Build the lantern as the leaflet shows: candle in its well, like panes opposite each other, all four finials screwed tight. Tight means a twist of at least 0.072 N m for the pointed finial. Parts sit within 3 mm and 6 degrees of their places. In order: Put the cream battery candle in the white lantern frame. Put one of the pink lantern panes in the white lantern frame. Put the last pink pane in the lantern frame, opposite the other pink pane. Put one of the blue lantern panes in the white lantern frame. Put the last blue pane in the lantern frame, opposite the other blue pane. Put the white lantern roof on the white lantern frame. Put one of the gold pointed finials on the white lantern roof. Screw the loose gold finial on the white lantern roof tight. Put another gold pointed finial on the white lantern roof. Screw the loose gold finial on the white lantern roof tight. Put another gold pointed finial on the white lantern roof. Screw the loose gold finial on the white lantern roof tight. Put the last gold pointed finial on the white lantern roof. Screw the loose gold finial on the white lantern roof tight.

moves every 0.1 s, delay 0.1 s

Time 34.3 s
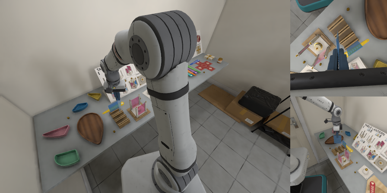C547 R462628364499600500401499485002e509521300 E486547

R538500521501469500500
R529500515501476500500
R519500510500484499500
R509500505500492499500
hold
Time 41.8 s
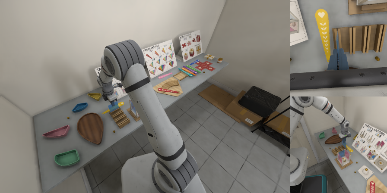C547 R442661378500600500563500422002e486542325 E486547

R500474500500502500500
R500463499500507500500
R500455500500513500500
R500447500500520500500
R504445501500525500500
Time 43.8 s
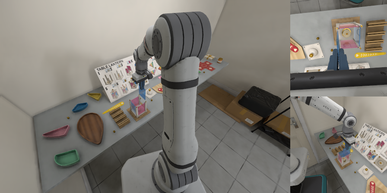C547 R496628387500600500422500438002e519523310 E486547

R499513500
R500514500
R500511500
R500511500
R500515500
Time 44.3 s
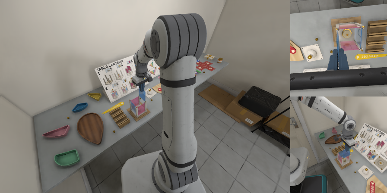C547 R496633387500600500422500437002e518524312 E486547

R500523500
R500530500
R500533500
R501533500
R501530500
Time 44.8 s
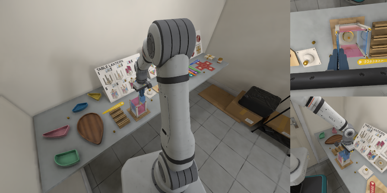C547 R496647387500600500422500437002e516528319 E486547

R500526500
R500519500
R500511500
R500504499
hold
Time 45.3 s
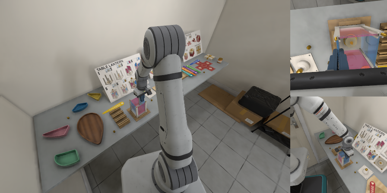C547 R496659387500600500422500437002e514533326 E486547

R500502500
hold
R500500500
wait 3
R500500500500500500532
hold
hold
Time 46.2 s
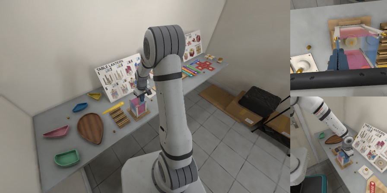C547 R496659387500600500422500437002e514533326 E486547

hold
hold
hold
hold
hold
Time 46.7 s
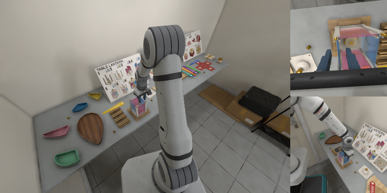C547 R496659387500600500422500437034e514533326 E486547

R500499500
R500490500
R501478500
R502468505500499500500
R504464513500497500500
R509474529
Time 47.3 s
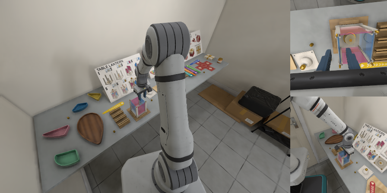C547 R496650388500600500422500437034e515530322 E486547

R514489544
R517499552
R517502554
R516506549
R514513544501499500500
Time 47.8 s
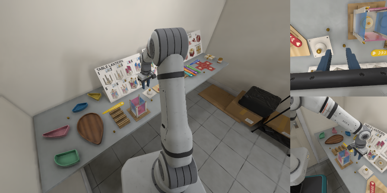C547 R504643411500600500424499435034e518537333 E486547

R512521536501497500500
R509528528500496499500
R506534520500496499500
R504537513501496500500
R503531506501497500500
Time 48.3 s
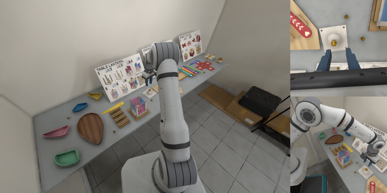C547 R509656429500600499427500431034e520552349 E486547

R501522502501498500500
R499512501
hold
hold
R500499499
